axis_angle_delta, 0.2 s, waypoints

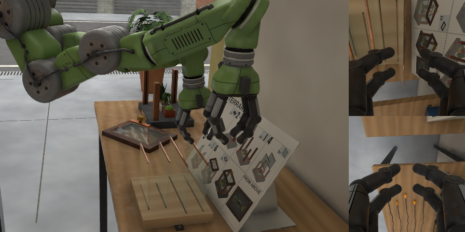R 515 -495 351, 0 0 -100, 100 0 0, 17, tips 19 -17 147, 18 17 147, -18 17 147, -18 -17 146. L 546 -210 222, 16 0 -99, 99 1 16, 36, tips 18 26 146, 18 -26 146, -18 -26 147, -18 26 147. Base. Camera 202 -1192 672, 25 90 -36, 97 -24 6

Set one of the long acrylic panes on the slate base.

right position: 0.1 0.0 0.0; rotation: -0.14 0.40 0.91 0.7; gripper: 1.8; thumb: 0.0 0.0 0.0; index: 0.0 0.0 0.0; middle: 0.0 0.0 0.0; ring: 0.0 0.0 0.0
left position: 0.1 0.0 -1.0; rotation: 0.03 0.96 -0.29 0.9; gripper: 2.3; thumb: 0.0 -0.6 0.0; index: 0.0 0.6 0.0; middle: 0.0 0.5 0.0; ring: 0.0 -0.5 0.0
base: -0.1 0.0 0.0
